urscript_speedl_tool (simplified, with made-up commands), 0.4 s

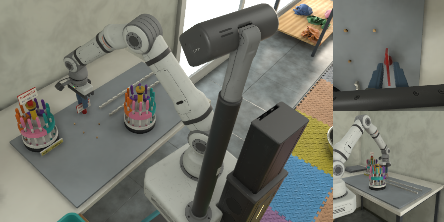R -296 968 994, 0 100 0, -76 0 65, 20. Base. Camera 1033, 4 70 71, 100 -6 0

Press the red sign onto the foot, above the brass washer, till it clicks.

speedl(in_tool([0.000, 0.001, 0.041, 0.00, 0.00, 0.00]), a=5)
rq_move(208)
set_base([0.000, 0.000, 0.000])
